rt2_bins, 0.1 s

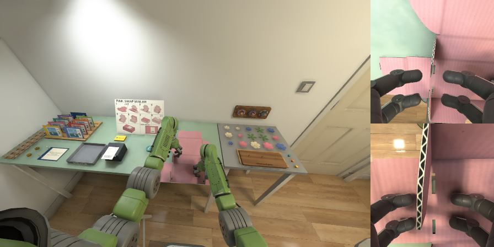R 519 -90 1, 1 0 -100, -1 100 0, 46, tips 19 -30 131, 18 31 130, -18 31 131, -18 -32 131. L 583 122 103, -10 0 -99, 3 -100 0, 26, tips 18 21 131, 18 -21 131, -18 -23 130, -18 21 131. Base. Camera 114 6 789, 76 5 -65, 6 -100 0

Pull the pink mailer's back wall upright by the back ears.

0 128 128 128 128 128 128 139 128 127 128 128 128 128 128 128 128 128 128 128 128 128 128 128 128 128 203 128 128 128 128 128 128 128 128 128 128 128 128 128 128 128
